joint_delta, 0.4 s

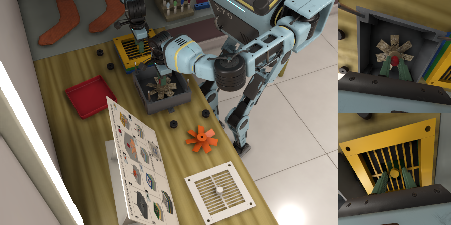R joints 96 68 -92 130 72 -80 82, 361 -297 54, 0 -1 -100, -32 -95 1, 41. L joints 111 3 -102 90 86 -78 70, 429 -64 76, 0 -1 -100, -32 -95 1, 22. Torso joints 422. Base. Camera 1068 719 1240, -39 -44 -81, -76 65 0

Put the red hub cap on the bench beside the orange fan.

R540494536520558449513500 L538518524519537476493478 B500500500
